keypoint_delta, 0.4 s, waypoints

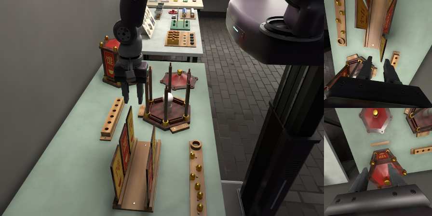R -108 327 1178, -1 100 0, -9 0 -100, 55. L -88 424 626, 0 100 1, -100 0 9, 35. Base. Camera 646, 1 59 81, 100 -1 0

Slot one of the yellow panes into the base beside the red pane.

R500500500 L483564483498499498498499498 B500500500
